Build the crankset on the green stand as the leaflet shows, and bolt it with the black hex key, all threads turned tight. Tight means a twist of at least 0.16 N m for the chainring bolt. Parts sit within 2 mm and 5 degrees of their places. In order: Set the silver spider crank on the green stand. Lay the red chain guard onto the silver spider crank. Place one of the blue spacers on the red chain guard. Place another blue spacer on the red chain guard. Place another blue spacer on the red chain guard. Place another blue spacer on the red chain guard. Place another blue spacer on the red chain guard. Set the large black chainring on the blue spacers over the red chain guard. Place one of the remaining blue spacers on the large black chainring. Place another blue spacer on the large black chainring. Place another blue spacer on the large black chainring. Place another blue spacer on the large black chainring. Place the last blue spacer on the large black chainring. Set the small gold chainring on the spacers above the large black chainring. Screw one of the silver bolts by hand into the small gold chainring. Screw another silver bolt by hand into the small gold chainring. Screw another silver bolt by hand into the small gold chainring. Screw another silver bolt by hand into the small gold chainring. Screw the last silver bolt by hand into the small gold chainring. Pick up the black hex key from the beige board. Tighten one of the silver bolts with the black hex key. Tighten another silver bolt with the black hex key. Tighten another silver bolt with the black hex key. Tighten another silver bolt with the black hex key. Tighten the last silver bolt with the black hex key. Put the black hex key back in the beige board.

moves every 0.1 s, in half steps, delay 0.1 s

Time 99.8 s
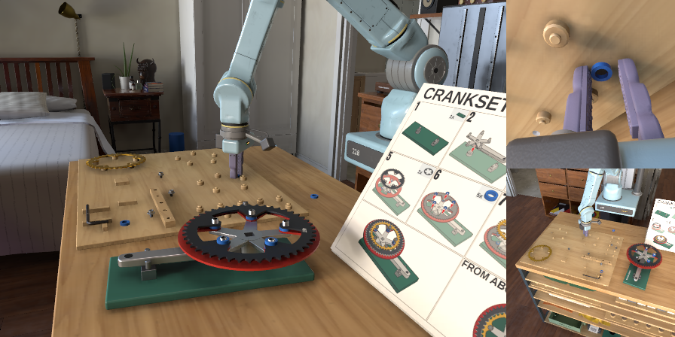C517 R486579494499600501536499593022e522454489

R500500500500500500490
hold
hold
R500500500500500500493
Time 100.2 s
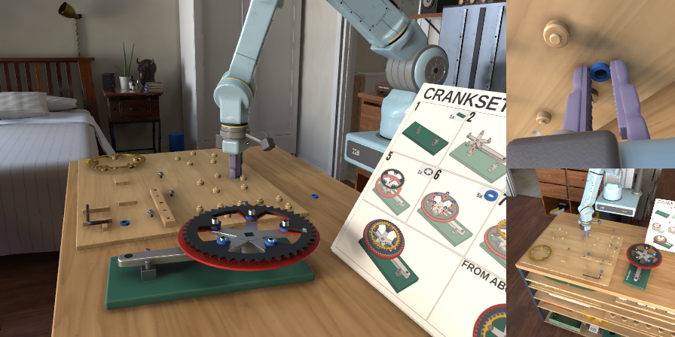C517 R486579494499600501536499593015e522454489

hold
hold
R500500500500500500504
hold
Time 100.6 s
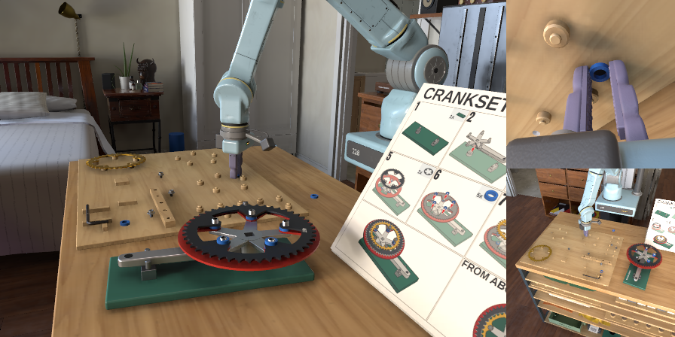C517 R486579494499600501536499593015e522454489

hold
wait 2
R502490499
R502478496
R505468481500502500500
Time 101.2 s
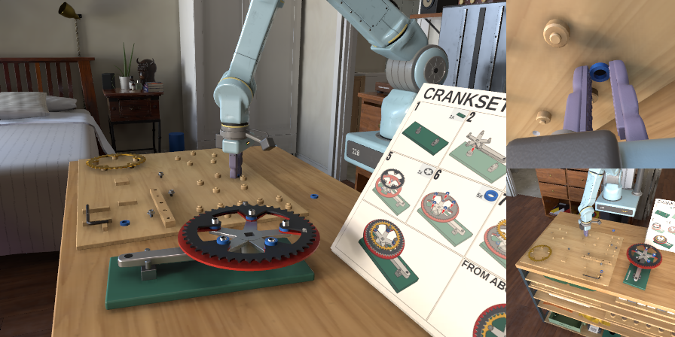C517 R486577494499600501536499593015e523452489

R509466457500504500500
R515472430500506500500
R520476410500506500500
R522480398500506500500
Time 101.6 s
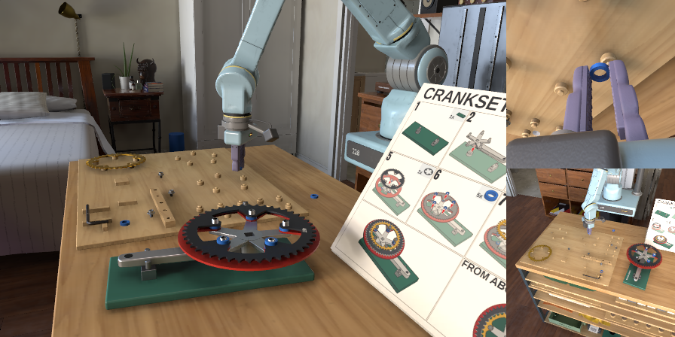C517 R489571483499600501539500592015e531449479

R522484398500508500500
R523486396500508500500
R523486399500508500500
R522484398500508500500e552512435
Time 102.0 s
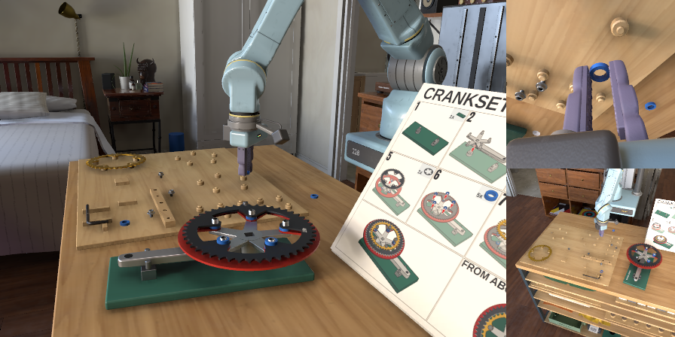C517 R493567461499600501544499590015e542449464

R522484395500506500500
R524484394500506500500
R522486398500508500500
R522486398499508498500
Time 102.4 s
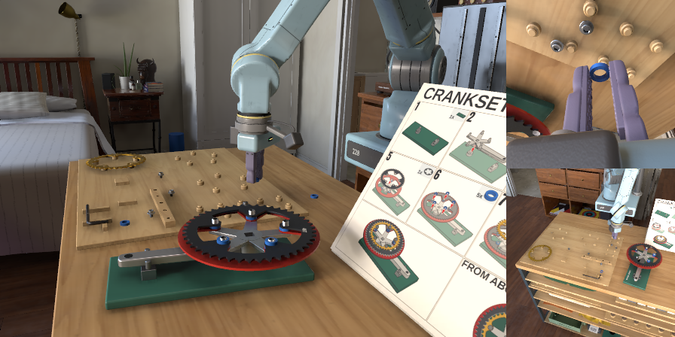C517 R498563438499600502549499587015e552453452

R523484396499508498500
R521484400500508500500
R523486399498506501500
R521488408498506501500
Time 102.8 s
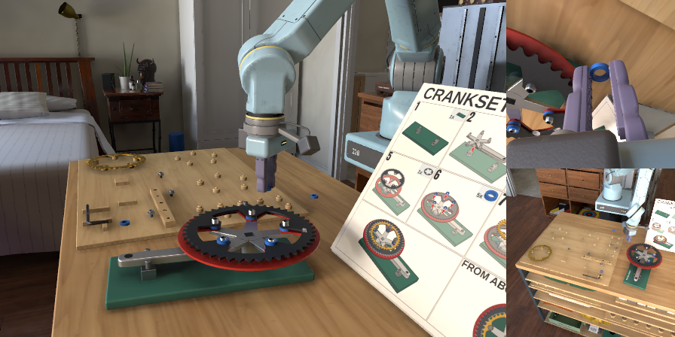C517 R503560413500600501554499584015e560458443

R516490420500506500500
R515494430500506500500
R513500441
R511506453498502501500
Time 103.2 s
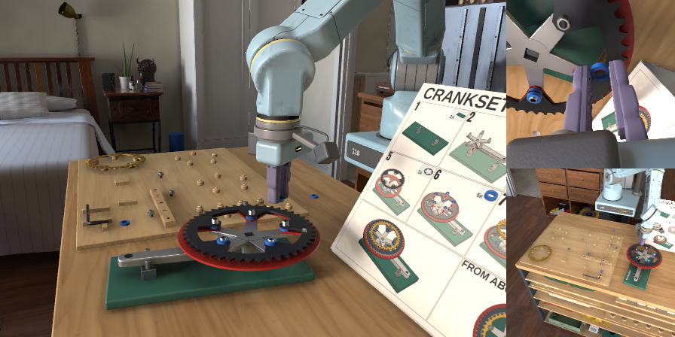C517 R506558399500600502558499582015e563465437

R506514468500502500500
R504510483
R501504494
hold
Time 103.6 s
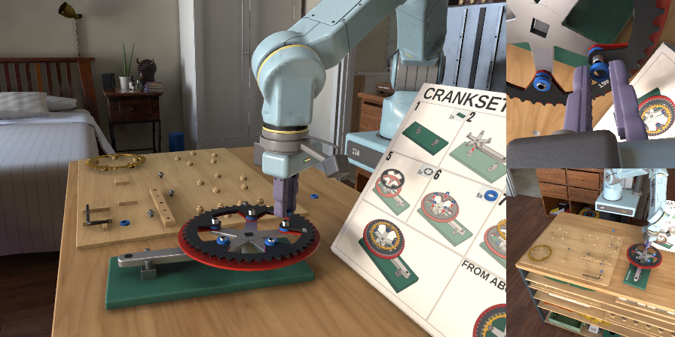C517 R507560393500600502559499581015e564468435

R500500500
hold
hold
R500508500
R500514500
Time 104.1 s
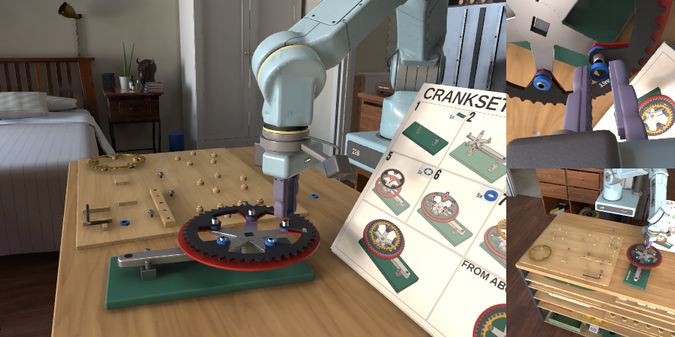C517 R507561393500600502559499581015e564468434

R500516500
R500514500
R500512500
R500508500
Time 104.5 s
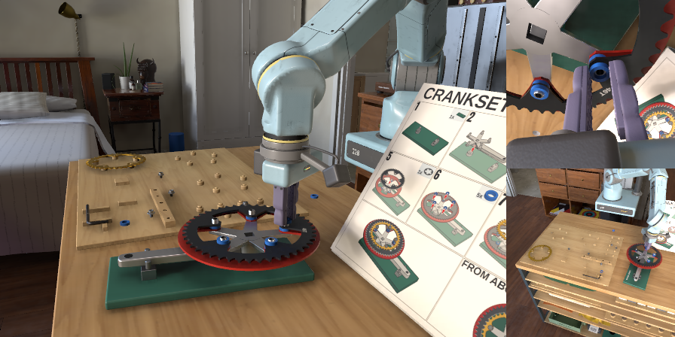C517 R507564393500600502559499581015e563470434

R500504500
hold
hold
R500500500498500501510
R500500500498500501507
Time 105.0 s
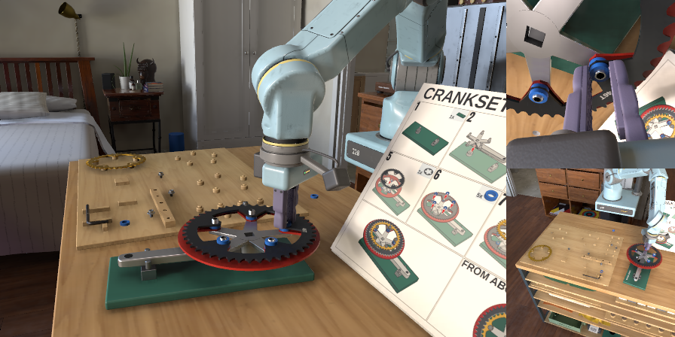C517 R507564393499600501559499581015e563470434

hold
hold
hold
R499496498
R498490497
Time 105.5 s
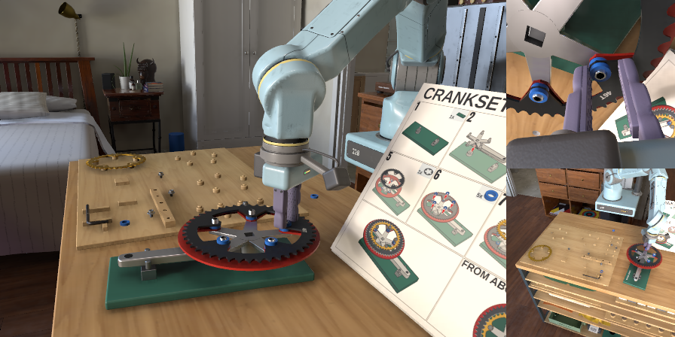C517 R507564393499600501559500581022e563470434

R498480497
R499474503
R507478524499498498500
R515488547500496496500
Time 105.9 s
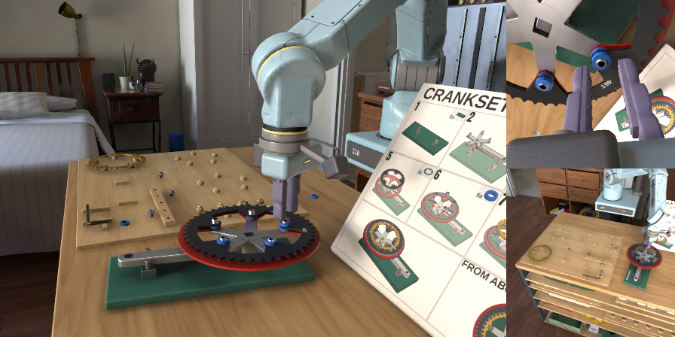C517 R507560394500600501558500581022e564466436

R521498569498494497500
R526510585498494497500
R529518593498492497500
R528520595497492495500e491458536
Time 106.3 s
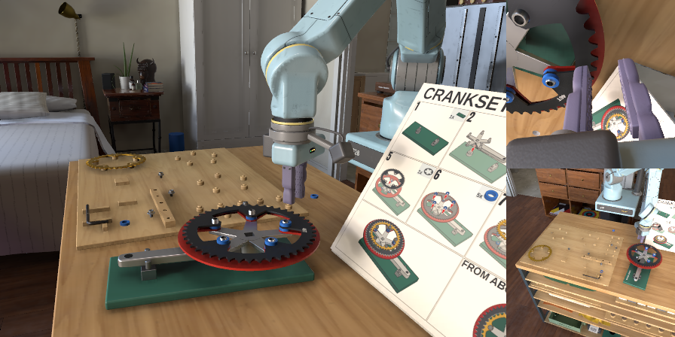C517 R514562414503600498553500585022e564455443

R529520593499492494500e487464536
R530520594499492494500
R530520594498492497500
R531522596498494497500
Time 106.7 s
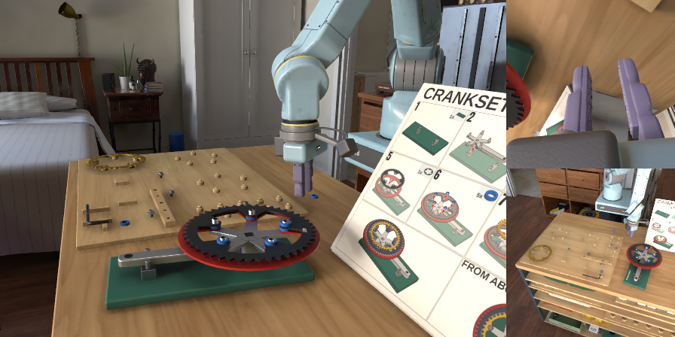C517 R520566434506600497548500588022e559448452

R529522593499494494500
R526520592499492494500
R524518581500492496500
R524518570500494496500
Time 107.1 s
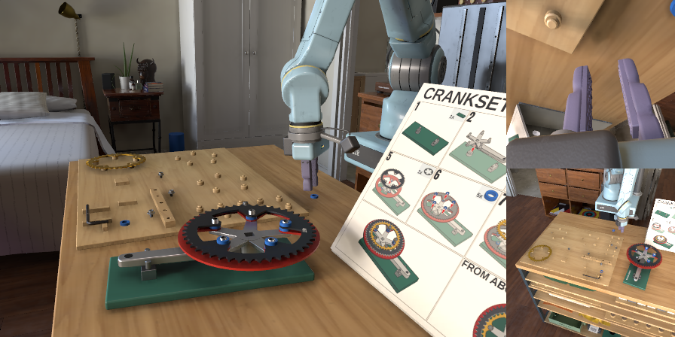C517 R526570451509599496544500590022e550444463

R521520560500496496500
R516520553498496497500
R512522539
R507522526
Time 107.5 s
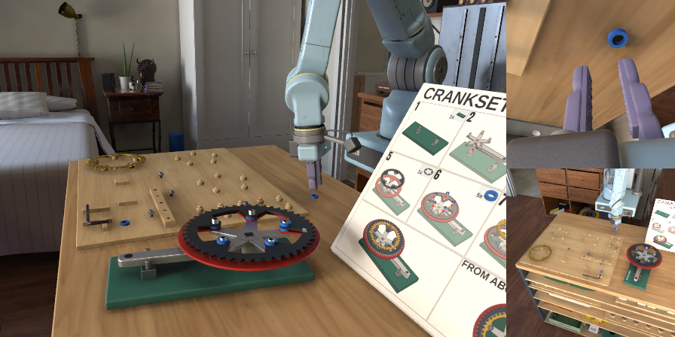C517 R530575462512599495541500591022e541444472

R504516514502498499500
hold
R502500499500500500500
hold
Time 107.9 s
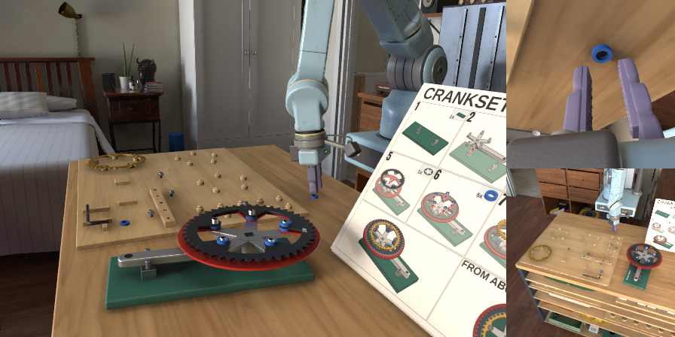C517 R530577464512599496540499591022e539446472

hold
hold
R499514503
R500528504500500500490
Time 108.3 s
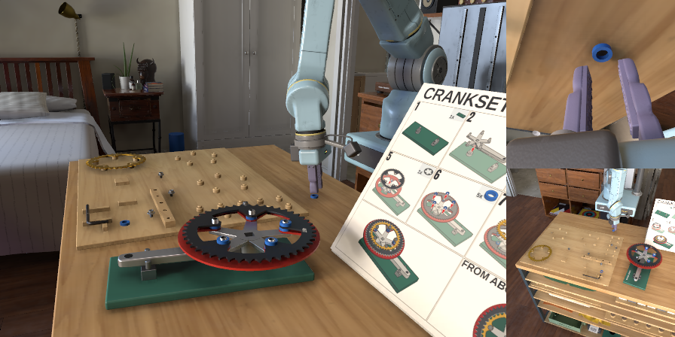C517 R530577464512599496541499591022e538447473

R500524504
hold
hold
R500500500500500500493
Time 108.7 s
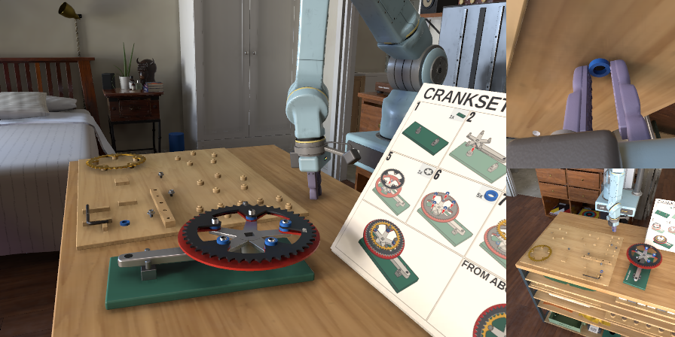C517 R530580465512599496541499591016e534449473

R500500500500500500493
hold
hold
R498490501
R498478497
